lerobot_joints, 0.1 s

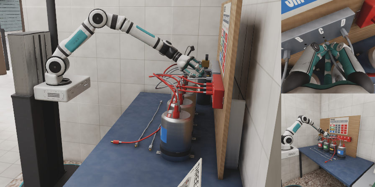R joints -16 37 82 102 -25 68, 863 121 297, 83 -19 -52, -55 -30 -78, 11, tips 0 -11 146, 12 -4 146, 9 12 146, -9 11 147, -11 -4 146. Torso joints 605. Base. Camera 868 -1380 635, -21 93 -29, 97 23 0
{"j1.pos": -15.9, "j2.pos": 36.9, "j3.pos": 82.2, "j4.pos": 101.8, "j5.pos": -24.9, "j6.pos": 68.3, "grip.pos": 7, "thumb_x.pos": 0.0, "thumb_y.pos": -11.5, "thumb_z.pos": 146.0, "index_x.pos": 12.4, "index_y.pos": -3.8, "index_z.pos": 146.3, "middle_x.pos": 9.2, "middle_y.pos": 12.4, "middle_z.pos": 146.3, "ring_x.pos": -8.9, "ring_y.pos": 11.1, "ring_z.pos": 146.7, "little_x.pos": -11.1, "little_y.pos": -3.8, "little_z.pos": 146.2, "t1.pos": 605.0, "forward.pos": 0.0, "left.pos": 0.0, "turn_left.pos": 0.0}

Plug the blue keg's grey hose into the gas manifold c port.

{"j1.pos": -15.9, "j2.pos": 36.9, "j3.pos": 82.2, "j4.pos": 101.4, "j5.pos": -25.0, "j6.pos": 68.7, "grip.pos": 0, "thumb_x.pos": 0.0, "thumb_y.pos": 1.0, "thumb_z.pos": 138.7, "index_x.pos": -5.0, "index_y.pos": 1.8, "index_z.pos": 135.0, "middle_x.pos": -1.8, "middle_y.pos": -3.1, "middle_z.pos": 135.2, "ring_x.pos": 2.5, "ring_y.pos": -4.5, "ring_z.pos": 135.5, "little_x.pos": 6.0, "little_y.pos": 2.3, "little_z.pos": 135.1, "t1.pos": 605.0, "forward.pos": 0.0, "left.pos": 0.0, "turn_left.pos": 0.0}
